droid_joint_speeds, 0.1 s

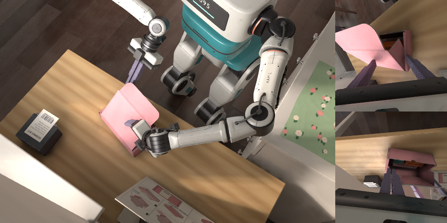R joints 99 24 -110 129 -133 82 113, 448 -57 141, 63 5 -78, -1 100 6, 4. L joints 90 34 -104 71 -56 61 25, 559 104 102, -1 -52 -85, 2 85 -52, 99. Torso joints 330. Base. Camera 786 477 1338, -28 -27 -92, -73 68 2

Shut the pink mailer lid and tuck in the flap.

[0.17, -0.34, 0.49, -0.33, 1.03, 0.25, -0.19, 1.00, 0.00, 0.00, 0.00, 0.00, 0.00, 0.00, 0.01, 0.22, -0.001, 0.000, 0.000, 0.00]
